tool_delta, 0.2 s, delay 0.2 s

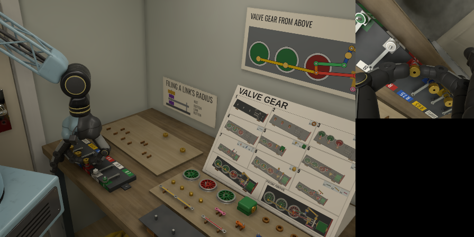R -283 577 856, 0 100 0, -100 0 4, 12, tips 0 -19 157, 30 95 176, 0 16 159, -30 96 176. Base. Camera 612, 1 44 90, 100 -1 0

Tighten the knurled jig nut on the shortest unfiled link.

R500500500500500501501t500499500i500500500m500501499r500501499 B500500500
